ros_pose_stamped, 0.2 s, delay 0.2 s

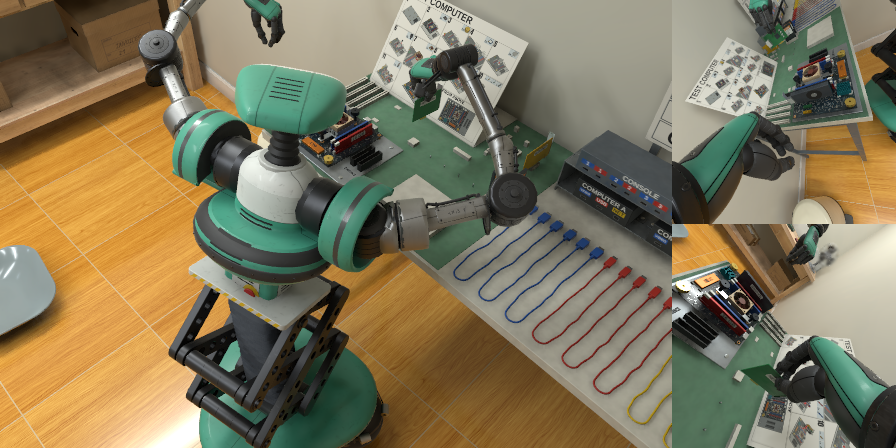R 540 -107 1041, 30 -2 -95, 27 96 7, 0, tips 15 41 124, 24 52 126, 7 53 125, -10 42 56, -22 42 51. L 544 403 1023, 0 1 -100, -26 97 1, 6, tips 15 -37 125, 23 -57 126, 6 -57 125, -10 -40 66, -21 -39 60. Base. Camera -629 -651 1964, 55 39 -74, 57 -82 -1
right_pose: {position: {x: 0.5403, y: -0.1070, z: 1.0406}, orientation: {x: 0.141, y: 0.978, z: 0.013, w: 0.152}}
right_gripper: {position: 0.0000}
right_thumb: {thumb_x: 0.0152, thumb_y: 0.0411, thumb_z: 0.1237}
right_index: {index_x: 0.0241, index_y: 0.0522, index_z: 0.1255}
right_middle: {middle_x: 0.0066, middle_y: 0.0533, middle_z: 0.1250}
right_ring: {ring_x: -0.0105, ring_y: 0.0422, ring_z: 0.0560}
right_little: {little_x: -0.0219, little_y: 0.0417, little_z: 0.0514}
left_pose: {position: {x: 0.5437, y: 0.4027, z: 1.0229}, orientation: {x: -0.130, y: 0.991, z: 0.003, w: 0.001}}
left_gripper: {position: 0.0055}
left_thumb: {thumb_x: 0.0151, thumb_y: -0.0366, thumb_z: 0.1248}
left_index: {index_x: 0.0234, index_y: -0.0571, index_z: 0.1256}
left_middle: {middle_x: 0.0064, middle_y: -0.0571, middle_z: 0.1252}
left_ring: {ring_x: -0.0100, ring_y: -0.0398, ring_z: 0.0660}
left_little: {little_x: -0.0211, little_y: -0.0387, little_z: 0.0597}
base: {forward: 0.0000, left: 0.0000, turn_left: 0.000}

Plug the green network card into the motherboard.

right_pose: {position: {x: 0.5379, y: 0.0034, z: 1.0618}, orientation: {x: 0.151, y: 0.979, z: 0.022, w: 0.135}}
right_thumb: {thumb_x: 0.0171, thumb_y: 0.0554, thumb_z: 0.1180}
right_index: {index_x: 0.0220, index_y: 0.0447, index_z: 0.1222}
right_middle: {middle_x: 0.0059, middle_y: 0.0464, middle_z: 0.1217}
right_ring: {ring_x: -0.0107, ring_y: 0.0424, ring_z: 0.0557}
right_little: {little_x: -0.0212, little_y: 0.0408, little_z: 0.0521}
left_pose: {position: {x: 0.5437, y: 0.4028, z: 1.0230}, orientation: {x: -0.130, y: 0.991, z: 0.003, w: 0.001}}
left_gripper: {position: 0.0056}
left_thumb: {thumb_x: 0.0152, thumb_y: -0.0365, thumb_z: 0.1248}
left_middle: {middle_x: 0.0064, middle_y: -0.0577, middle_z: 0.1259}
left_ring: {ring_x: -0.0100, ring_y: -0.0397, ring_z: 0.0657}
left_little: {little_x: -0.0209, little_y: -0.0387, little_z: 0.0598}
